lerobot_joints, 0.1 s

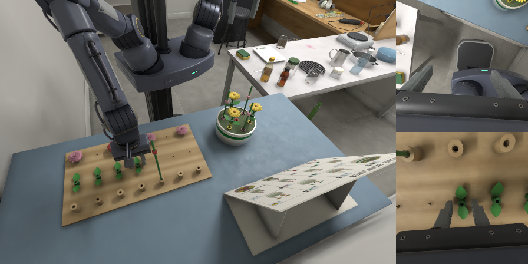R joints 30 42 7 91 -34 44 14, 472 -396 31, -1 0 -100, -26 -97 0, 35. L joints -32 -8 -6 110 -19 87 28, 297 192 351, 0 0 -100, 0 -100 0, 110. Torso joints 575. Camera 863 -456 632, -49 41 -76, 59 81 6
{"right_j1.pos": 29.8, "right_j2.pos": 42.3, "right_j3.pos": 6.8, "right_j4.pos": 90.8, "right_j5.pos": -33.8, "right_j6.pos": 43.8, "right_j7.pos": 14.1, "right_grip.pos": 32, "left_j1.pos": -31.9, "left_j2.pos": -8.0, "left_j3.pos": -6.5, "left_j4.pos": 110.3, "left_j5.pos": -19.0, "left_j6.pos": 86.8, "left_j7.pos": 28.2, "left_grip.pos": 100, "t1.pos": 574.9}

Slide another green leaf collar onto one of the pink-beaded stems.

{"right_j1.pos": 29.9, "right_j2.pos": 43.0, "right_j3.pos": 6.3, "right_j4.pos": 91.2, "right_j5.pos": -34.3, "right_j6.pos": 42.1, "right_j7.pos": 14.5, "right_grip.pos": 0, "left_j1.pos": -31.9, "left_j2.pos": -8.0, "left_j3.pos": -6.5, "left_j4.pos": 110.3, "left_j5.pos": -19.0, "left_j6.pos": 86.8, "left_j7.pos": 28.2, "left_grip.pos": 100, "t1.pos": 575.0}
